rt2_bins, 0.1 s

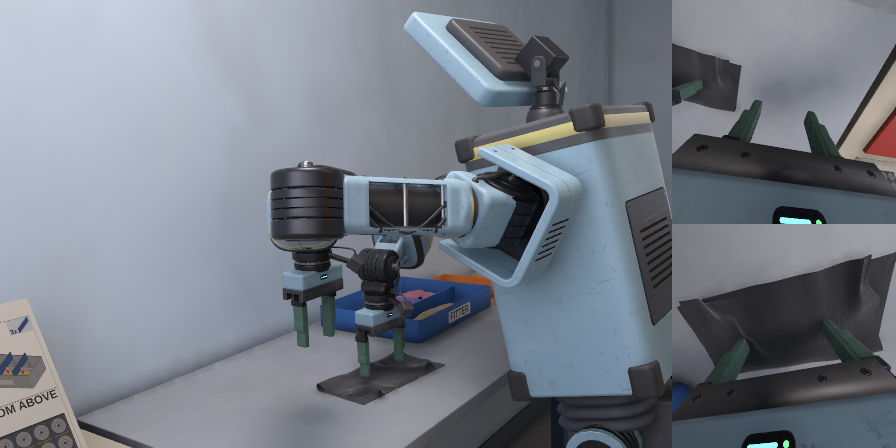R 371 70 31, -1 0 -100, 8 100 0, 104. L 336 325 166, 0 0 -100, 2 100 0, 60. Base. Camera -451 1272 534, 60 -78 -14, -79 -60 -5

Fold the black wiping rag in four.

0 128 128 125 128 128 128 13 128 131 130 127 128 129 116 128 128 128
